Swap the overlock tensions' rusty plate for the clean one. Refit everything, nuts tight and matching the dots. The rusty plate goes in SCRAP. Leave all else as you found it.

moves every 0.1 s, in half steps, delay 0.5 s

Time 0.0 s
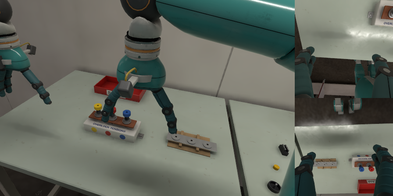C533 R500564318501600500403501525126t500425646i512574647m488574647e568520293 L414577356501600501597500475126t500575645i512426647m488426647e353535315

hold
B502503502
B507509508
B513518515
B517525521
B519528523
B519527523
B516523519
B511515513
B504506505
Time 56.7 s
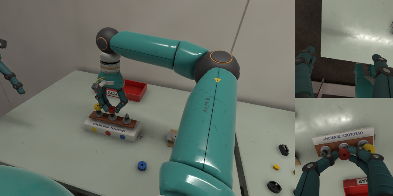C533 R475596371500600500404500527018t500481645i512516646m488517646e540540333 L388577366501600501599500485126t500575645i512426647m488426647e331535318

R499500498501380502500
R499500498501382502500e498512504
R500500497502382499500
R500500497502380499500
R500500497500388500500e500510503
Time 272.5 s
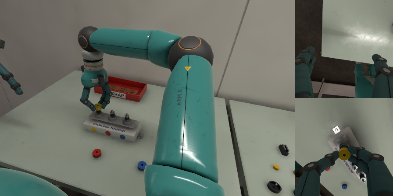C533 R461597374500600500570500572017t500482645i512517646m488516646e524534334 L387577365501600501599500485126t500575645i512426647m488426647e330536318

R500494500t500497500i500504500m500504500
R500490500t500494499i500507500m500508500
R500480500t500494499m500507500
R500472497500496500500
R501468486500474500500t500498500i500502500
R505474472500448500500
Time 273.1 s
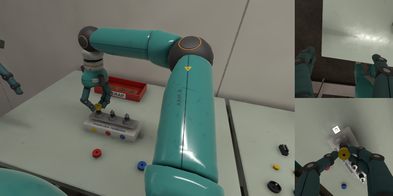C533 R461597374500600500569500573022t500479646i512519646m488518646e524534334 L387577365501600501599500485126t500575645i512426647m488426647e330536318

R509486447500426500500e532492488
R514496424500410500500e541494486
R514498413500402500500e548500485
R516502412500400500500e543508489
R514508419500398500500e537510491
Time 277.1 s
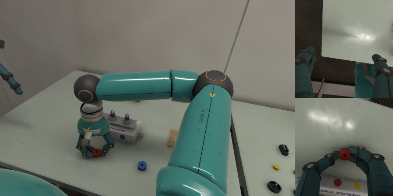C533 R467618340500600500400500498018t500482645i512518646m488517646e541552335 L386577365501600501599500485126t500575645i512426647m488426647e330536318

R506424522500396500500e497486497
R510444542500396500500e496498501
R514466562502396499500e497512505
R519484576503400500500e492522509
R520496584501402502500e492522509
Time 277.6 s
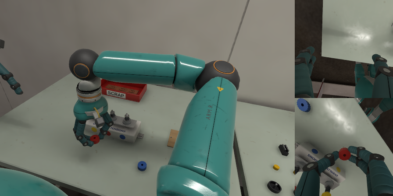C533 R467598341500600500429500429018t500482645i512518646m488517646e541545333 L386577365501600501599500485126t500575645i512426647m488426647e330536318

R520504584500406500500e491506505
R520504581503410500500e487492503
R513514558503422500500
R506524532503438500500
R503520513503462500500
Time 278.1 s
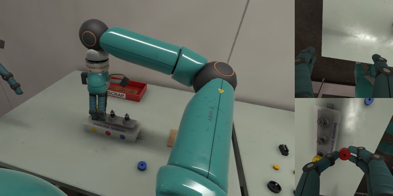C533 R471589355500600500507500400018t500482645i512518646m488517646e540546334 L386577365501600501599500485126t500575645i512426647m488426647e330536318

R501508504
hold
hold
R500500500500500500500
R500504500499500498500
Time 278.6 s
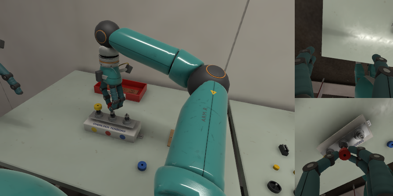C533 R475593371500600500572500430018t500482645i512518646m488517646e538550335 L386577365501600501599500485126t500575645i512426647m488426647e330536318

R500508500497500497500
R498510501
R498510501
R500510500
R499510498
R500506500
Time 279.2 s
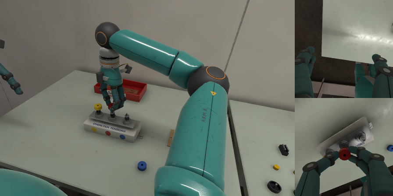C533 R475593371501600499572499431018t500482645i512518646m488517646e538550336 L387577365501600501599500485126t500575645i512426647m488426647e330536318

R500502500
hold
hold
R500502500500548500500e503494497
R502502499500596500500
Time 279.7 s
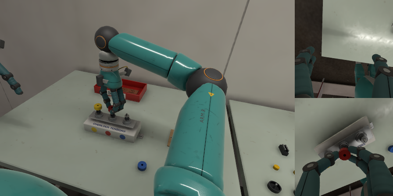C533 R475596371501600499572498431018t500482645i512517646m488516646e538552336 L387577365501600501599500485126t500575645i512426647m488426647e330536318

R503502500498614501500e505488496
R503502500497616500500
R503502500497620500500
R503502500499620498500e508488493
R502502499500618500500
R502502499500618500500
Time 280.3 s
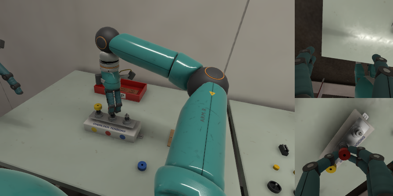C533 R475596371500600499524499403018t500482645i512517646m488516646e538550335 L387577365501600501599500485126t500575645i512426647m488426647e330536318

R502502499498620501500e503482495
R502502499497620500500
R502502499499618498500
R500502497500620500500e505486493
R500502497498620501500
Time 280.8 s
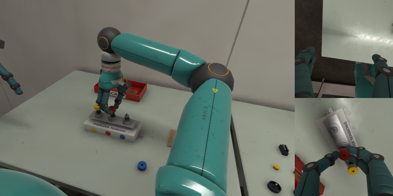C533 R475596371499600499423499436018t500482645i512517646m488516646e540547334 L386577365501600501599500485126t500575645i512426647m488426647e330536318

R500502497498620501500e499478493
R500502497499618498500
R499502498499618498500
R499502498498620501500
R499502498498620501500e495478494
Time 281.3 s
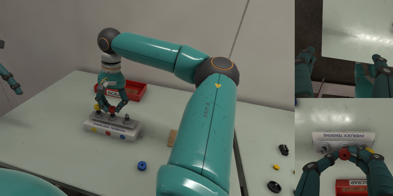C533 R475596371498600501405498531018t500482645i512517646m488516646e540543333 L386577365501600501599500485126t500575645i512426647m488426647e330536318

R499502498500618500500
R497502500499620498500
R497502500497620500500e490482495
R498502501498620501500
R498502501500618500500
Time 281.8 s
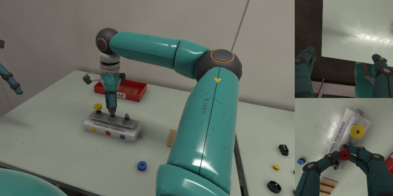C533 R475596370500600502498498600018t500482645i512518646m488517646e539537331 L387577365501600501599500485126t500575645i512426647m488426647e330536318

R498502501499618498500e488480495
R498502501497620500500
R500502500498612501500e489478494
R500502500500568500500
R500502500500524500500
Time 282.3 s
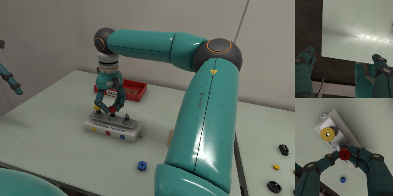C533 R474596371501600501589498545018t500482645i512518646m488517646e537533330 L386577365501600501599500485126t500575645i512426647m488426647e330536318

hold
hold
R499502498500498500500t500509497i500492498m500494498
R499502498500494500500t500503499i500497499m500498499
R499502498500480500500t500499500i500501500m500501500
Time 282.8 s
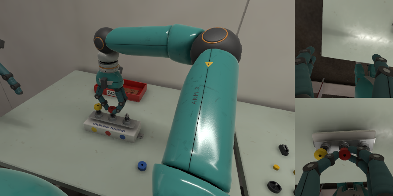C533 R474596371502600500596498471018t500482645i512517646m488517646e534528329 L386577365501600501599500485126t500575645i512426647m488426647e330536318

R500502500500462500500t500498500i500502500m500502500
R500500500500428500500t500497500i500503500m500503500
R500500500501396502500e511516504
R503500500501384502500t500499500
R502498499501382502500
R500498500500382500500m500501500e510520505
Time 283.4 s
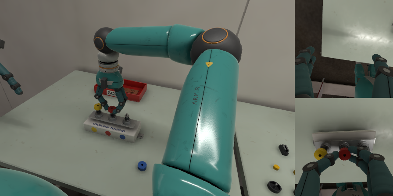C533 R474597371502600500598498481020t500481645i512519647m488517646e535529329 L387577365501600501599500485126t500575645i512426647m488426647e330536318

R500498500500382500500t500499500
R500498500500380500500m500501500e507518505
R503500500500380500500
R501500502500382500500e504516505
R500502500500382500500
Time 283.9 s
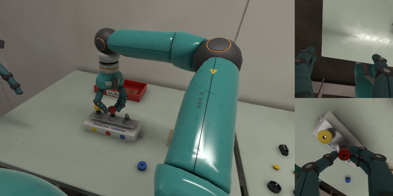C533 R475596370501600501571499571025t500478645i512521647m488520646e538535331 L387577365501600501599500485126t500575645i512426647m488426647e330536318

R499500498500380500500
R500500500500380500500e501514504
R500500500500382500500
R500500500502382499500
R500500500503382500500e501514504
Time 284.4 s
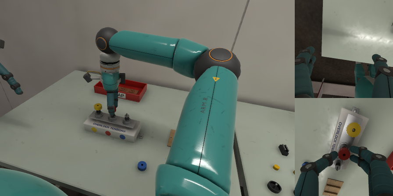C533 R475596371500600500478500598027t500478645i512521647m488521646e539539332 L387577365501600501599500485126t500575645i512426647m488426647e330536318

R500500500500380500500
R500500500500380500500e498510504
R500502500501382502500
R500500500501382502500
R500500500502380499500e498514504
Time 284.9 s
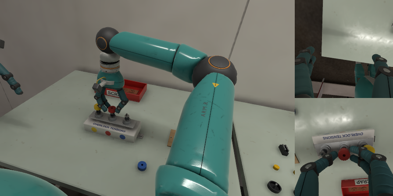C533 R475596371500600500401500511027t500477645i512521647m488521646e539544333 L386577365501600501599500485126t500575645i512426647m488426647e330536318

R500500500502380499500
R500500500502382499500e501510502
R500500500501382502500
R500500500500388500500
R500502500500430500500e498504501
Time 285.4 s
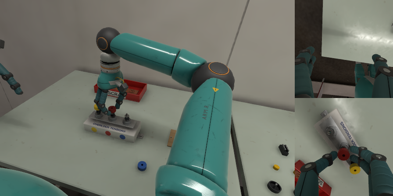C533 R475596371500600500437500422027t500477645i512521647m488521646e540548334 L387577365501600501599500485126t500575645i512426647m488426647e330536318

R499500498500476500500
hold
R500500500
Rt500504500i500496500m500496500
R500500500500502500500t500505500i500495500
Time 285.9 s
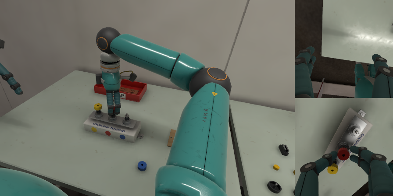C533 R475596371500600500541500409027t500477645i512521647m488521646e539551335 L387577365501600501599500485126t500575645i512426647m488426647e330535318

R500500500500506500500t500500501i500495500m500496500
R500500500500518500500t500502500i500499500m500500499
R502500499500536500500t500506498i500497499m500498499
R500500500500570500500t500512495i500494497m500494498
R501500502500602500500t500514495i500492497m500493498e500488497
R502500499499616498500t500512495
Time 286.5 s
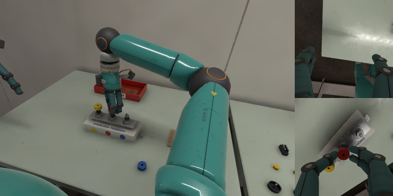C533 R475596371500600500550500413022t500479646i512518647m488518646e539551335 L386577365501600501599500485126t500575645i512426647m488426647e330535318

R502500499497618500500t500513496i500490497m500493498
R502500499498620501500e503484495
R503500497500620500500
R500500497499618498500
R500500497497618500500e499484496
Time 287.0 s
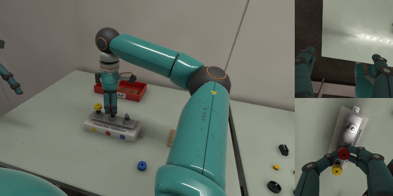C533 R475596371500600500490500400019t500481645i512517646m488516645e539549335 L386577365501600501599500485126t500575645i512426647m488426647e330536318

R500500497498618501500
R500500497500618500500
R500500497497620500500e497486497
R499500498497620500500
R499500498500618500500e498480494
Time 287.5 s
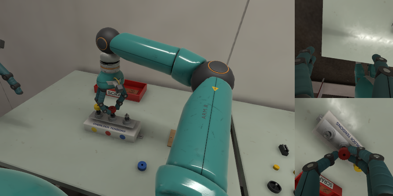C533 R475596371500600500406500466018t500481645i512517646m488515645e539545334 L386577365501600501599500485126t500575645i512426647m488426647e330536318

R499500498500618500500t500510496i500491497m500494498
R499500498498620501500t500511496i500490497m500493498
R497500500498620501500t500510496i500491497m500494498e498482494
R497500500500618500500t500511496i500490497m500493498
R498500501500618500500t500508497i500493498m500496499e495480494
